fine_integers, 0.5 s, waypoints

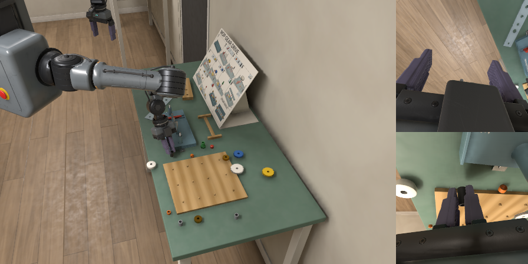R 255 -483 46, -21 -40 -89, 89 -47 0, 14. L 529 19 372, 0 0 -100, 0 -100 0, 94. Base. Camera -649 -1058 1067, 68 33 -65, 44 -90 0
25541,-48254,4638,24330,14694,-5769,1447,52946,1920,37193,31415,2,6,9400,0,0,0

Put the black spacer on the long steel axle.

25988,-48259,3438,22728,14339,-7737,0,52957,1941,37060,31412,3,5,9400,40,37,1
